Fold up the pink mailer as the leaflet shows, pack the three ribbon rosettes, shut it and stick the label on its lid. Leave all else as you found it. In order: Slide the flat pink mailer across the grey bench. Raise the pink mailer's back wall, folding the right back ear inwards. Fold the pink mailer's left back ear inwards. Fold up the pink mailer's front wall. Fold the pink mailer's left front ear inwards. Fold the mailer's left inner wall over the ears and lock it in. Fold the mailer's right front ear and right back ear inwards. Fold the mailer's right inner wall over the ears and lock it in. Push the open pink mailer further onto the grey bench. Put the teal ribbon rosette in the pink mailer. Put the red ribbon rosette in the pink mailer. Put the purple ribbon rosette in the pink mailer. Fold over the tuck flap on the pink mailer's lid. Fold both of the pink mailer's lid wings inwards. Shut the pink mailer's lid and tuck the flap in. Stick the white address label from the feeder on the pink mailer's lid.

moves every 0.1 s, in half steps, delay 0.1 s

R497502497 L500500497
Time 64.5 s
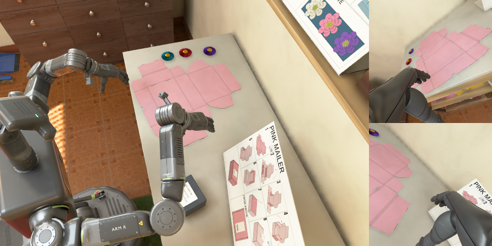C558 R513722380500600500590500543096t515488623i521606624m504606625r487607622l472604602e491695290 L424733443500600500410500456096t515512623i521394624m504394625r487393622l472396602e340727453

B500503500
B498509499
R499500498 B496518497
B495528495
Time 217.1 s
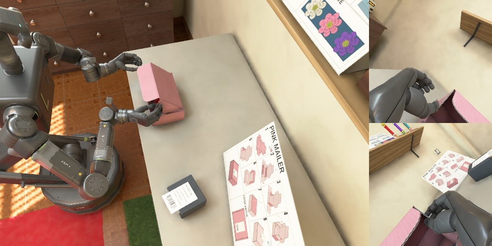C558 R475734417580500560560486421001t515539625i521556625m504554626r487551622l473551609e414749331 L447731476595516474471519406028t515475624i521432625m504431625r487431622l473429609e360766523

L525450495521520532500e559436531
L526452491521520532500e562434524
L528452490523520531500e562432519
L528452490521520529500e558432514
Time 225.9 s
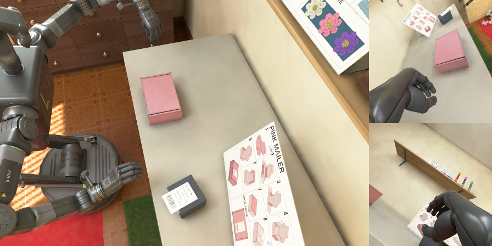C558 R457743347584538540531408522029t515524624i521569625m503568625r487569622l473571609e368694285 L461724514500600499436501577004t515463624i521443626m504444625r488443622l472441609e376701546

B500497500
B501487503
L499498496 B501473506
B502459509
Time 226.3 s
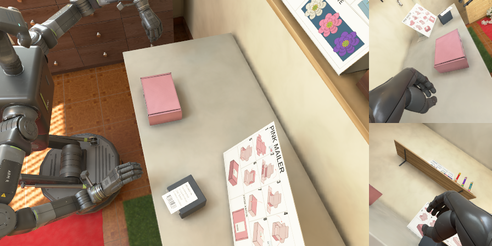C558 R457743347584538540531408523029t515524624i521569625m503568625r487569622l473571609e369694283 L461725513500600499435501576005t515463624i521443626m504444625r488443622l472441609e376701545

B502449510
B503442512
B503439513
B503439514
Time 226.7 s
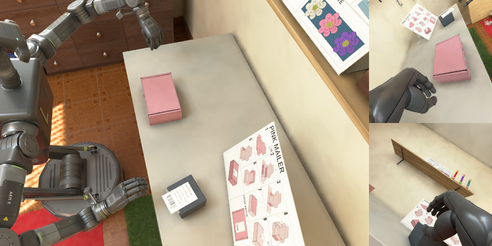C558 R464744330582538543530408523029t515524624i521569625m503568625r487569622l473571609e377694265 L463724496500600500433500574005t515463624i521443626m504444625r488443622l472441609e377700527

B503443513
B502452511
B502463508
B501477505
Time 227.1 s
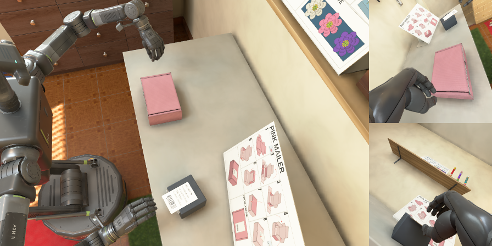C558 R472744311581538546529408524029t515524624i521569625m503568625r487569622l473571609e388693244 L466724478500600500430500572005t515463624i521443626m504444625r488443622l472441609e378701505

B500491502
hold
hold
hold
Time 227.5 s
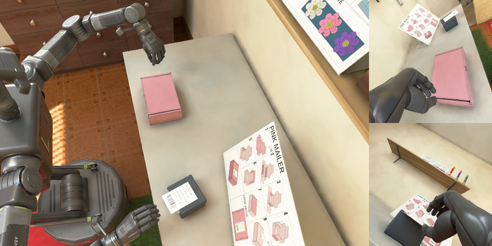C558 R474743308580538546529408525029t515524624i521569625m503568625r487569622l473571609e391693239 L466724474500600500430500571005t515463624i521443626m504444625r488443622l472441609e378701500

hold
hold
hold
hold
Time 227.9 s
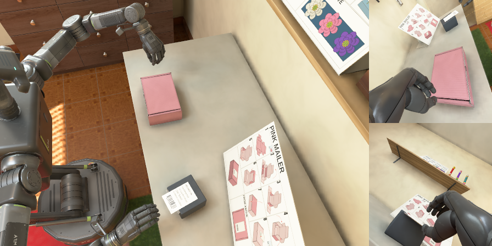C558 R474744308580538546529408524029t515524624i521569625m503568625r487569622l473571609e391694239 L466724474500600500430500571005t515463624i521443626m504444625r488443622l472441609e378701500

hold
hold
R502504499r500499500
R517516512t500502500m501500500l500499500
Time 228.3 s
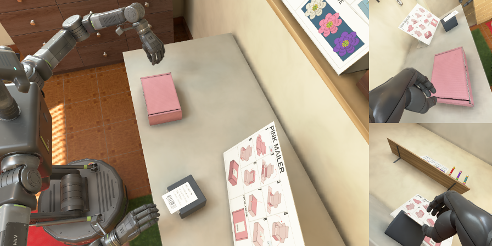C558 R474743308580538546529408525029t515524624i521569625m503568625r487569622l473571609e391694239 L466724474500600500430500571005t515463624i521443626m504444625r488443622l472441609e378701500

R536528528t500507499i499497500m501498500
R550530536t500501500i499500500m500499500
R555520535t500505499i500497499m500498499r500495500l500494500
R542508525t500499501i500499500m500498500r500497500l500498500
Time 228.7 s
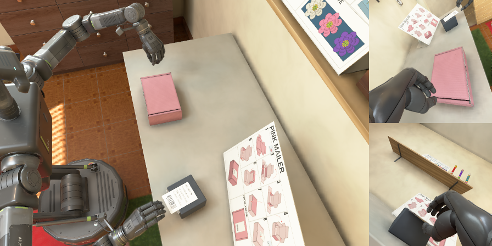C558 R482748314580538547529408525024t515528624i521568625m504567625r487568622l473570609e396707239 L466724474500600500430500571005t515463624i521443626m504444625r488443622l472441609e378701500

R524502514t500502501i500497501m500496501r500494500l500495500
Rt500502501m500496501r500494500l500495500
Rt500504500i500495500m500495500r500494500
Rt500505500i500493500m500494500r500494500l500495500
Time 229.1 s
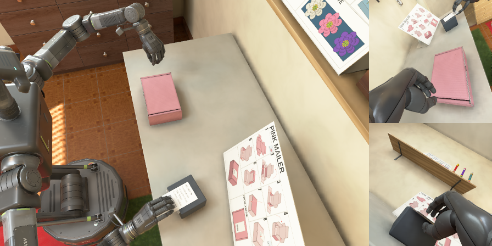C558 R487749317580538547529408525020t515530625i521565626m504564626r487562622l473565609e397711240 L466724474500600500430500571005t515463624i521443626m504444625r488443622l472441609e378701500

Rt500505500i500494500m500494500r500494500l500495500
Rt500504500i500494500m500494500r500494500l500495500
Rt500505500i500493500m500494500r500495499l500495500
R497494497499500498500t499505500i500493500m500494500l500495500
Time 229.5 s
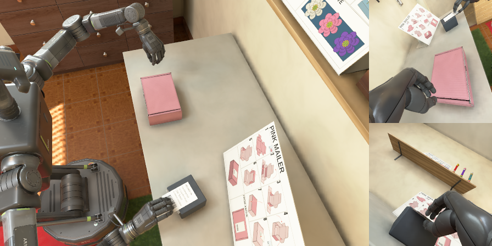C558 R487749317580538546529408525006t516536624i521557626m504556626r487553622l473558609e397710240 L466724474500600500430500571005t515463624i521443626m504444625r488443622l472441609e378701500

R496484495497500497500t499505500i500494500l500496500
R491472492495498497500t500502499m500498499r500498500l500496500
R485464489492496496500t500508497i500494497m500498498r500496500l500495500
R476454483492496496500t501515494i499493497m500497498
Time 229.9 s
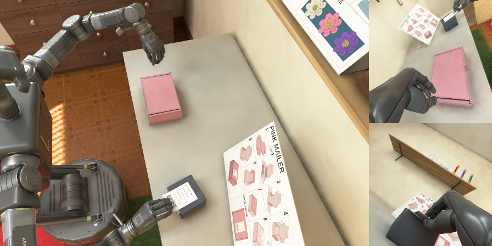C558 R487746316580537546528408527000t515538625i521552626m504552626r487551621l473553609e396708240 L466724474500600500430500571005t515463624i521443626m504444625r488443622l472441609e378701500

R469448481493496495500t502518493i499493497m500495498
R464448478493496495500i500494497
R463454476t503518493i500493497m501494497
R475472482
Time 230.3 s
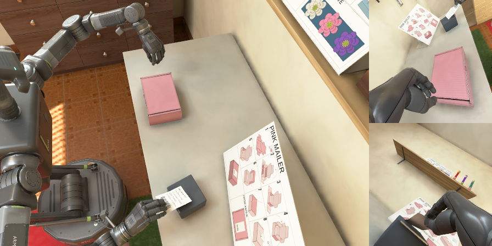C558 R481736313580538546524409532000t515539624i521549625m504551625r487547621l473549609e391695239 L466724474500600500430500571005t515463624i521443626m504444625r488443622l472441609e378701500

Rt502518493i499494497
R497500497
hold
R497500497
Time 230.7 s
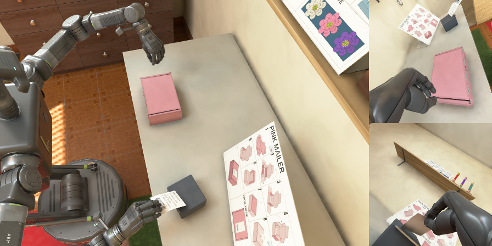C558 R478733312580538546524409533000t515539624i521549625m505551625r487547621l473549609e389689239 L466724474500600500430500571005t515463624i521443626m504444625r488443622l472441609e378701500

R500486516502502499500
R504462551504506499500
R505452584506508501500
R503462601506510501500
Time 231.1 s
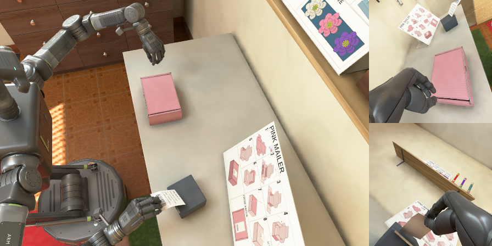C558 R479728318582537545524408531000t515539624i521549625m505551625r487547621l473549609e390693239 L466724474500600500430500571005t515463624i521443626m504444625r488443622l472441609e378701500

R502480607506510501500
R502492610506510501500
R502496612506510501500
R501500611506510501500e594656583
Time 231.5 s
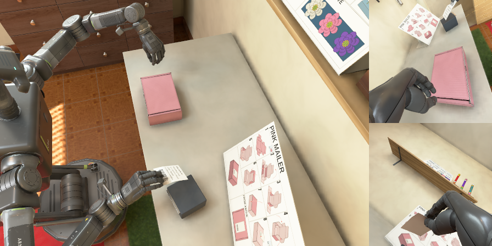C558 R480724338584536541527407526000t515539624i521549625m505551625r487547621l473549609e399711241 L466724474500600500430500571005t515463624i521443626m504444625r488443622l472441609e378701500

R496500612506508501500e596638605
R490500614504510499500e594624624
R487504614506510501500e584612640
R482504613506510501500e571596649
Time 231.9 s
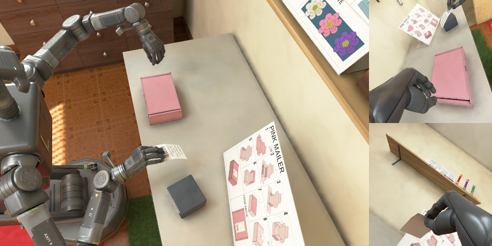C558 R480724361586535537529406520000t515539624i521549625m505551625r487547621l473549609e416739258 L466724474500600500430500571005t515463624i521443626m504444625r488443622l472441609e378701500

R479504610506510501500e556582653
R476502613506510501500e544570661
R476502613506510501500e531556661
R475502611506508501500e517542657
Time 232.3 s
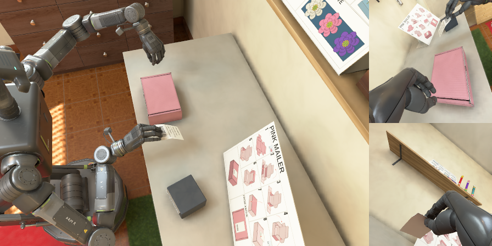C558 R477724384589534532531406515000t515539624i521549625m505551625r487547621l473549609e427755287 L466724474500600500430500571005t515463624i521443626m504444625r488443622l472441609e378700500

R476504610506508501500t503518493i499495498m500494497e508530654
R478502609506510501500e498518649
R476504610507510502500e490508645 L510506487500504500500
R476506610508508501500e482500639 L533520471500514500500
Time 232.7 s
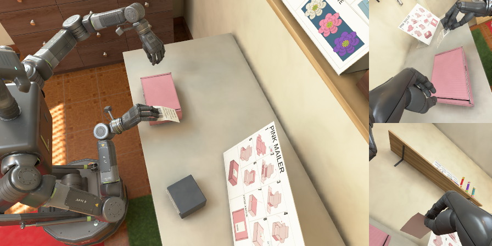C558 R473725406590533527532406509000t515539624i520549625m504551625r487547621l473549609e429762316 L466724474500600500430500571005t515463624i521443626m504444625r488443622l472441609e378701500

R476512610508508501500e489482631 L553534457500522500500
R480520607506510501500e501456621 L562538452502524499500
R479520595506508501500e507444606 L554534456502520499500
R481518575503506500500e504448587 L540526464502516499500
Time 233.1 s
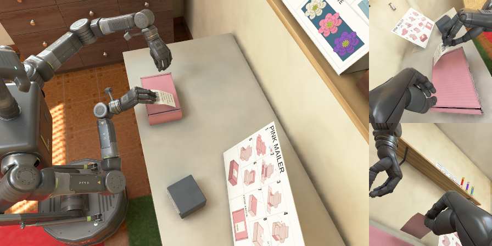C558 R468728432592533521533406502000t515539624i520549625m504551625r487547621l473549609e428756346 L477731467500600500441500580005t515463624i521443626m504444625r488443622l472441609e392702492

R487514544503504500500e499466558 L522514477500510500500
R492506519e497482531 L509504485
hold
L497498497502500499500
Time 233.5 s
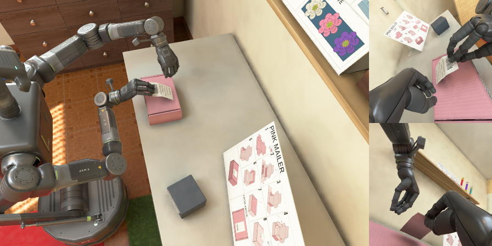C558 R466731440593532520533406499000t515539624i520549625m504551625r487547621l473549609e428752352 L481734463500600500446500584005t515463624i521443626m504444625r488443622l472441609e396703489

hold
R499500496
R497508497500498500500e501494504
R497516497500496500500e506492501
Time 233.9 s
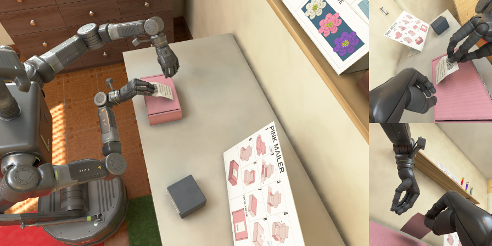C558 R466731440593532520533406499000t515539624i520549625m504551625r487547621l473549609e428752352 L481734463500600500446500584005t515463624i521443626m504444625r488443622l472441609e396703489

R492524496498496504500e507490502
R488528495498498507500e499498506
R488518495499500506500e495500509
hold
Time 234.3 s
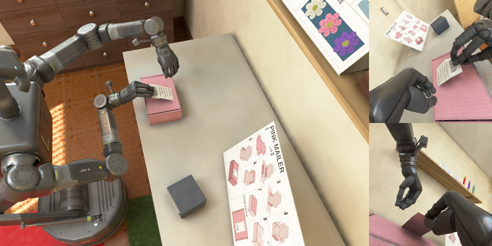C558 R465735440591535522535406501000t515539624i520549625m504551625r487547621l473549609e429751351 L481734463500600500446500584005t515463624i521443626m504444625r488443622l472441609e396703489

hold
hold
R495506497499498506500t503517494i500495498 L502500465
R492514494497498513500t503515495i500496498m500495497e502494506 L508502431
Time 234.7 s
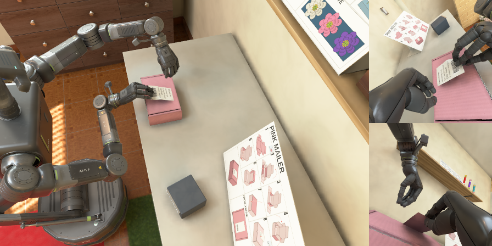C558 R464736440591536521537407501000t515539624i520549625m504551625r487547621l473549609e429752351 L481734463500600500446500584005t515463624i521443626m504444625r488443622l472441609e396703489

R491520492497498515500t503513496i500497499m500496498e504492505 L512504410500500500500
R494516492497498513500t503512496i500498499e505490506 L510508414
R495512494496498508500e501494507 L504532435500498500500
Rt502511496 L498554457
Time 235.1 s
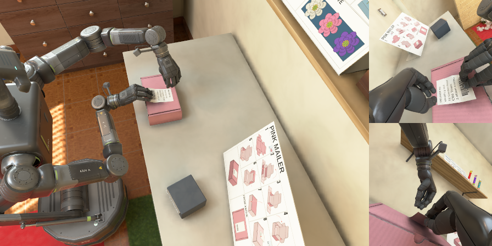C558 R463740439587544522545411503000t515539624i520550625m504550625r487547621l473549609e430751350 L484735447500600500446500584005t515463624i521443626m504444625r488443622l472441609e399703486

L496552483
R499498498i500498499m500497498 L496536493
Rt502510497 L497524497
Rt501508498i500499500m500498499 L497520497
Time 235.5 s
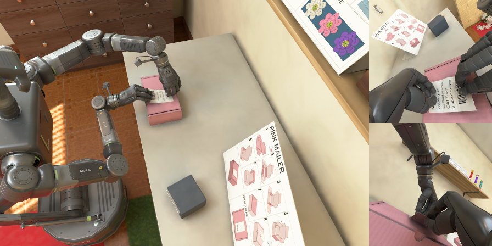C558 R463741439586545522546411504000t515539624i521549625m504551625r487547621l473549609e430751350 L484745443500600500445500583005t515463624i521443626m504444625r488443622l472441609e399708485

Rt500503499m500499500
Rt500499500i500501500m501500500r500501500l500501500
Ri500501500m500501500r500502500l500502500
Rt500498500i500502501m500502500r500503500l500503500
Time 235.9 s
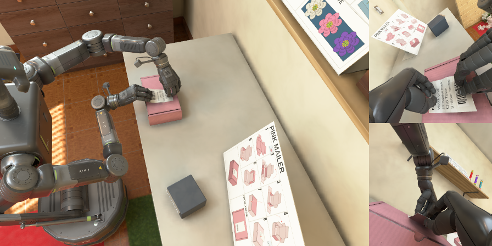C558 R463741439586545522546411504000t515537625i521549625m504551625r487548621l473549609e430751350 L484745443501600500445500583005t515464624i521444626m504444625r488443622l472441609e399709485

Rt500498500i500504501m500503500r500503500l500503500
Rt500495499i500508500m500507500r500507500l499507500
Rt500489499i500509499m500511500r500513501l499512500 Lt500499501
Rt500489499i500513500r500511500l500510500
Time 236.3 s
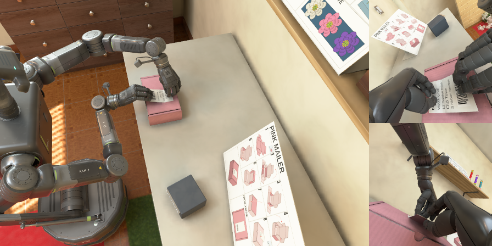C558 R463741439586545522546411504007t515533624i521554625m504556625r487554621l473555609e430751350 L484745443500600500445500583005t515464624i521444625m504444625r488443622l472441609e400709485

Rt500491499i500509500r500509500l500507500
Rl500505500 Lt500499500
hold
Rt499499500
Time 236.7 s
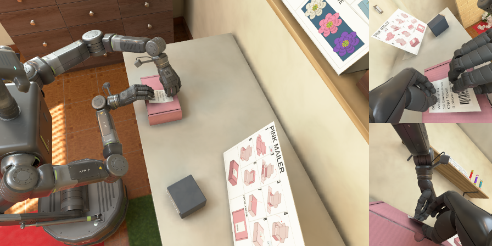C558 R463741439587545522546411504025t515524623i521564625m504564625r487565621l472566609e430751350 L484745443500600500445500583004t516463625i521443626m504444625r488443622l472441609e400709485

R492498496 Lt499500499
R489498496t499500501
R486498496t499501501
R483498496t499501501
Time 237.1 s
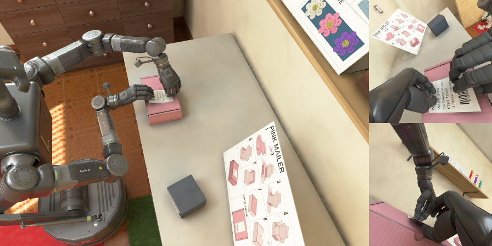C558 R463741439587545522546411504025t515524624i521565625m504564625r487565621l472567609e430751350 L484745443500600500445500583005t515463624i521444625m504444625r488443622l472441609e400709485

R479498494t499502500 L496514498
R474496493
R470496491t499502500
R475500492t500503500
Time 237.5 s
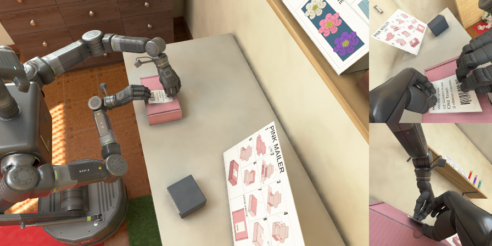C558 R459740438587545522545411504023t515526624i521565625m504564625r487565621l472567609e430752350 L484745443500600500445500583004t516463624i521444625m504444625r488443622l472441609e399709485

R485502494
Lt498499500
hold
hold
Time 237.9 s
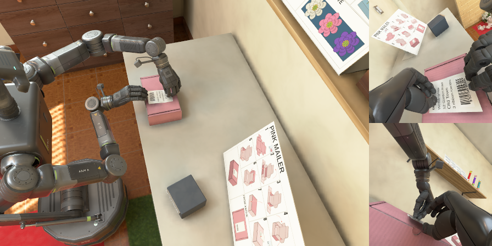C558 R456741438586545522546411504020t515529625i521565625m504564625r487565621l472567609e429753350 L484745443500600500445500583004t516463624i521444625m504444625r488443622l472441609e399709485

Li499498500
hold
hold
Li500499500
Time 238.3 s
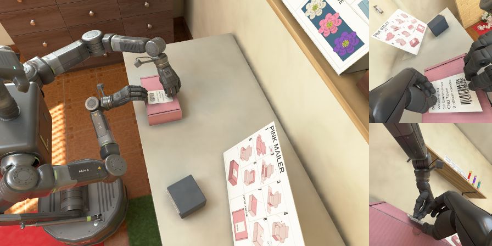C558 R456741438586545522546411504020t515529625i521565625m504564625r487565621l472567609e429753350 L484745443500600500445500583004t515462624i520443625m504444625r488443622l472441609e399709485

hold
hold
Lt498500501i501499501
hold
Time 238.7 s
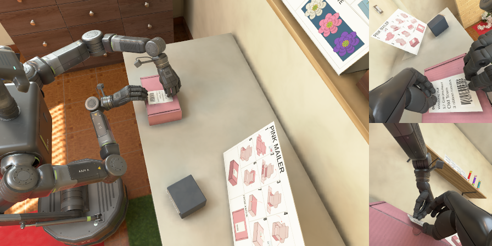C558 R456741438586545522546411504020t515529625i521565625m504564625r487565621l472567609e429753350 L484745443500600500445500583004t515462624i521443625m504444625r488443622l472441609e400709485

hold
R474504488 Lt497501500
R451512481t500503500i500498500m500497500r501497500l500497500
R452534483493498501500t500505500i500496500m500495500r501495500l500495500e472530497 Li500501500
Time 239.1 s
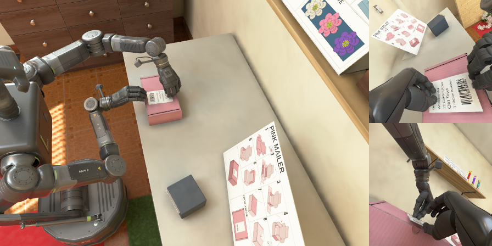C558 R453741436586545522546411504020t515529625i521565625m504564625r487565621l472567609e428753350 L484745443500600500445500583004t516462625i521443626m504444625r488443622l472441609e400709485

R474554490487496500500t500505500m500495500r500495500l500495500e472534492 L496514498t497501500
R499562496t500505500i500496500m500495500r500495500l500495500 L485512494
R513554500496498501500t500504500i500496500 L471510493
R511532501t500502499i500499500m500499500 L454508488
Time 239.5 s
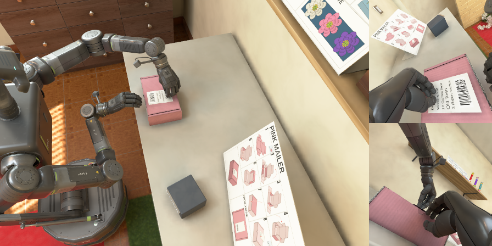C558 R450753435586547521546412510007t515535625i521559625m504557625r488558621l472560609e423760347 L482745443500600500445500583002t511461624i521444625m504444625r488443622l472441609e398709487

R503512500t501507498i500497499m500498499r500499500 L440508484t502503500i500499500e463504530
Rt500501500i501500500m500499500 L432508483t503503501
Rt500504499i500498499 L431510482t504503500i500498500
Rt500505498i500497499m500499499 L434508482
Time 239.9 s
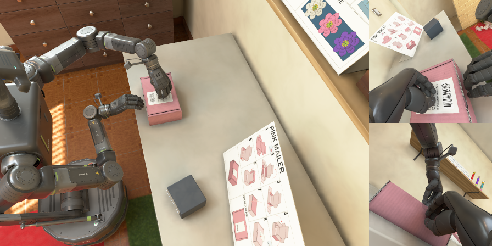C558 R451754435586547521546412511003t515539624i521558625m504556625r488557621l472559609e423760346 L472745441501600500445500583003t511462624i521444625m504444625r488443622l472441609e392709492

Rt500498501i500499501m500501500 L442506483t505506501i500495500m500497500r500497500l500497500
L468496490t504512501i500488500m500491500r500492500l500493500
Ri500501501 L500482497t504520501i500482500m500487501r500492499l500490500
L534474506500506500500t503524499i500482499m500486500r500489500l501489500
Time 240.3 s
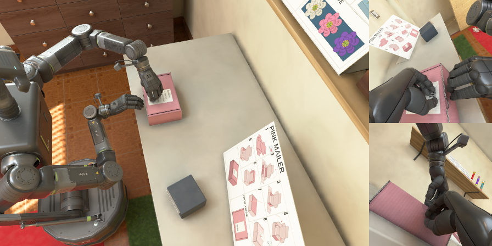C558 R451754436586547521546412511003t515538624i521557626m504556625r488557621l472559609e423760346 L464745439500600500445500583017t516470624i521436625m504438625r488438622l472436609e386709496

L556474511500514500500t499510499i500491500m500490500r500490500l500489500
L568486514500516500500t498501500i500498501m500494500r500491500l500492500
L574498514500516500500e563496451
L572512516500516500500e562498444
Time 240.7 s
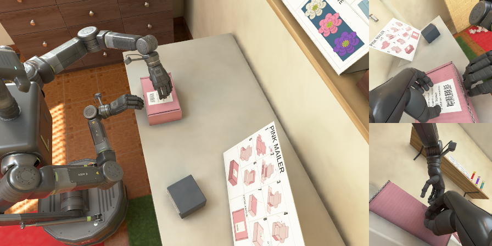C558 R451754435586547521546412511004t515537625i521557626m504557625r488557621l472559609e423760346 L477741442500600500453500588043t516483624i521424626m504425625r487425621l473423610e397708488

L564520515502516499500t499498500i500501500
L539522507502510499500
L508524501
L481516495
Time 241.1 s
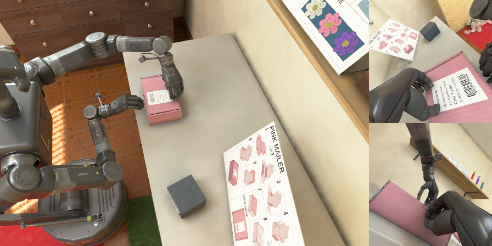C558 R451754435586547521546412511004t515537625i521557626m504557625r488557621l472559609e423760346 L486745444500600500460500592041t515481624i521425626m504425625r487425621l473423610e404708480

L458510490
L442510486
L434510482t502501501
L428510482i501500500e455510540
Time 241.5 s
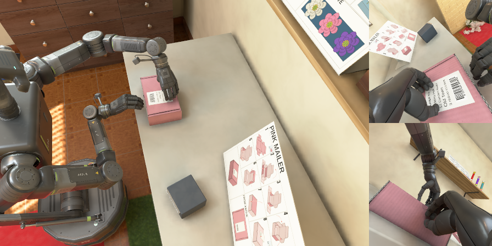C558 R451754435586547521546412511004t515537625i521557626m504557625r488557621l472559609e423760346 L477745442501600500460501592040t513480624i520425625m504425625r487425621l473423610e397710487

L427510480t503501501
L429512480
R497498497 L436510482t505504500i501498500m500498500r500498500l500498500
R488498495 L459498487t506507500i500495500m500495500r500495500l500495500
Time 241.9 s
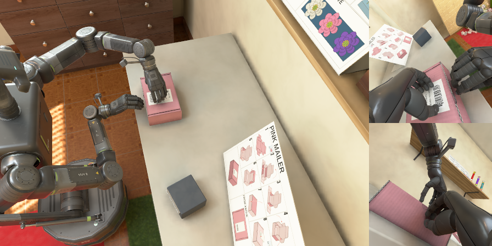C558 R451754435586547521546412511004t515537625i521557626m504557625r488557621l472559609e423760346 L466745439501600501460500592040t512481625i521425625m504425625r487425621l473423610e391710492

R477494488t500498500i500502500m500502500r500502500l500502500e485510504 L481478495t506508500i500494500r500496500
R468490467t500492500i500508500m500508500r500508500l500507500e481522487 L493440504i500495500m500496500
R467484444t500487500i500513500m500513500r500509500l500508500e478532467 L494408518t498500500i500499500m500499500
R468484430t500483500i500516500m500516500r500512500l499514500e486530457 L487416550t497498500i500501500
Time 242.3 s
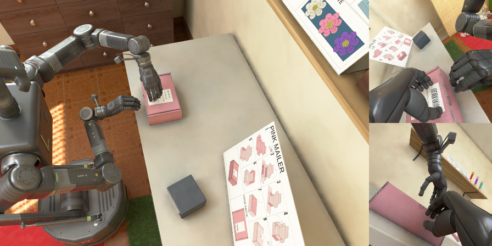C558 R446753432585548521546412511014t515533625i521561625m504562625r488562621l472564609e421763345 L462738439500600500460500592054t518488625i521419625m504420625r487420621l473418610e388708494

R468484430t500486500i500513500m500513500r500511500l500514500e483528457 L481440583
R474488443r500511500l500511500e478528464 L478464609
R481490458e480520475 L477470614
R490494475 L476476613
